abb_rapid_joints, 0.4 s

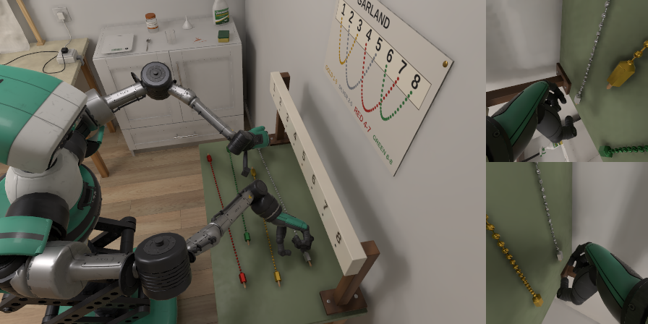R joints 111 17 -119 74 51 -80 41, 673 -191 45, 0 -77 -64, 99 10 -13, 16, tips 17 25 106, 17 69 107, 6 44 74, -10 40 66, -21 39 60. L joints 114 29 -121 81 52 -86 46, 639 287 46, -16 76 -63, -99 -11 12, 16, tips 17 -25 106, 17 -69 108, 6 -44 74, -10 -40 66, -21 -39 59. Torso joints 171. Base. Camera 473 -562 869, 10 67 -73, 99 -17 -2
T_ROB_R: MoveAbsJ [111.4,17.5,-118.7,74.0,51.3,-80.3,41.0], vmax, fine, tool0;
T_ROB_R: g_MoveTo 16.0;
T_ROB_R: Set_thumb [17.4,25.0,106.4];
T_ROB_R: Set_index [17.2,68.5,107.3];
T_ROB_R: Set_middle [6.2,43.6,74.2];
T_ROB_R: Set_ring [-10.1,40.0,66.4];
T_ROB_R: Set_little [-21.2,39.1,60.0];
T_ROB_L: MoveAbsJ [113.8,28.9,-121.3,81.5,51.5,-85.6,46.1], vmax, fine, tool0;
T_ROB_L: g_MoveTo 16.4;
T_ROB_L: Set_thumb [16.6,-24.8,106.4];
T_ROB_L: Set_index [17.2,-68.6,108.0];
T_ROB_L: Set_middle [6.1,-43.7,74.1];
T_ROB_L: Set_ring [-9.8,-40.5,66.1];
T_ROB_L: Set_little [-21.4,-39.4,59.5];
Set_torso [171.2];
Set_base [0.0,0.0,0.0];

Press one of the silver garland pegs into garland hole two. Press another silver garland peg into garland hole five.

T_ROB_R: MoveAbsJ [103.9,10.9,-115.6,58.3,48.0,-76.1,35.2], vmax, fine, tool0;
T_ROB_R: g_MoveTo 16.2;
T_ROB_R: Set_thumb [17.5,25.0,106.4];
T_ROB_R: Set_index [17.0,68.5,107.0];
T_ROB_R: Set_middle [6.3,43.9,74.3];
T_ROB_R: Set_ring [-10.6,39.8,66.4];
T_ROB_R: Set_little [-20.9,39.1,59.8];
T_ROB_L: MoveAbsJ [110.1,25.9,-121.9,73.9,49.9,-82.1,44.4], vmax, fine, tool0;
T_ROB_L: g_MoveTo 16.5;
T_ROB_L: Set_thumb [16.6,-24.7,106.4];
T_ROB_L: Set_index [17.2,-68.6,108.1];
T_ROB_L: Set_middle [5.8,-44.0,74.3];
T_ROB_L: Set_ring [-9.8,-40.6,66.1];
T_ROB_L: Set_little [-21.2,-39.4,59.5];
Set_base [0.1,-0.2,0.0];
